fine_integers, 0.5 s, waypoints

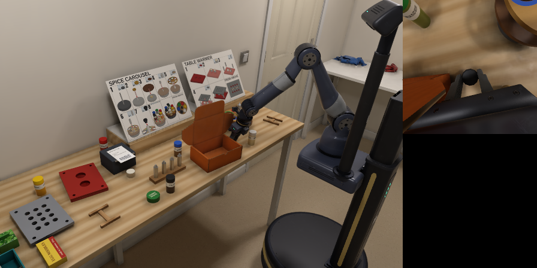R 465 292 32, 34 0 -94, 1 -100 0, 36. Base. Camera -407 1464 902, 59 -63 -50, -71 -70 5
46511,29179,3159,-30936,-197,-5440,3596,0,0,0

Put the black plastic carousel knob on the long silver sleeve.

46905,20060,13108,-31050,406,-5478,2487,0,-4,0
